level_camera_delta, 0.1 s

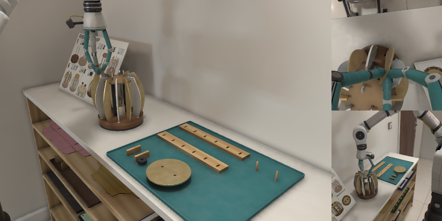R -243 277 1025, 0 100 -1, -5 1 100, 0, tips 0 -8 199, 4 4 199, -5 4 199. Base. Camera 478, 0 39 92, 100 1 0

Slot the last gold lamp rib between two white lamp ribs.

R508501499500500499504t500513495i488491494m515490493 B500500500
